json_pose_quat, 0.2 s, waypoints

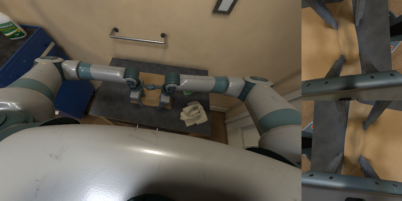R 421 -7 777, 0 15 -99, 100 -2 0, 65. L 420 115 777, 0 -14 -99, -100 2 0, 62. Base. Camera 115 10 1470, 41 6 -91, 15 -99 0
{"right": {"position": [0.421, -0.007, 0.777], "rotation": [0.051, -0.714, -0.696, -0.052], "gripper": 0.065}, "left": {"position": [0.420, 0.115, 0.777], "rotation": [0.051, 0.697, -0.713, 0.049], "gripper": 0.062}, "base": [0.000, 0.000, 0.000]}

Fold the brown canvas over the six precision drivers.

{"right": {"position": [0.413, -0.008, 0.777], "gripper": 0.050}, "left": {"position": [0.414, 0.114, 0.777], "rotation": [0.052, 0.698, -0.713, 0.048], "gripper": 0.049}}
